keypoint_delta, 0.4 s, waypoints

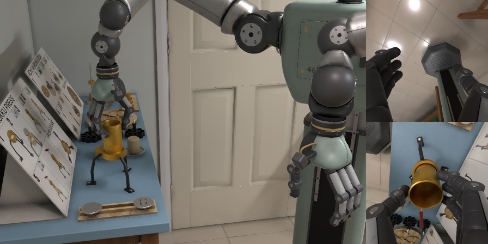R -204 450 1111, 0 100 -1, -86 -1 -51, 54, tips 0 -39 144, 23 24 147, 0 34 147, -23 25 147. L 257 446 714, -1 100 0, -62 0 78, 88, tips 0 54 145, 23 -52 147, 0 -52 147, -23 -52 147. Base. Camera 620, 0 36 93, 100 1 0

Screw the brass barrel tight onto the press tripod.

R501500499454500541547499460t500496500i500514499m500504500r500512499 L501500500496500503502500496t500500500i500499500m500500500r500500500 B500500500
